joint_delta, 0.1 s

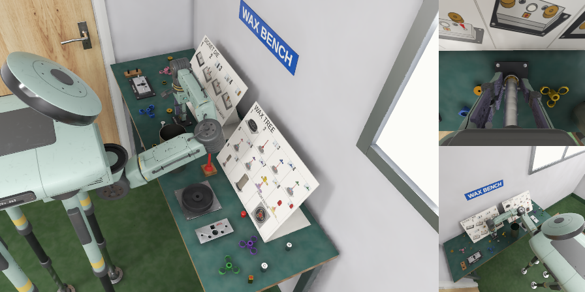R joints 9 107 -82 100 107 -94 92, 587 340 50, 0 0 -100, 2 -100 0, 36. Torso joints 573. Base. Camera 210 -836 1163, 30 61 -73, 92 -39 5

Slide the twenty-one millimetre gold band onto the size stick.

R497514521484516479495500 B500500500
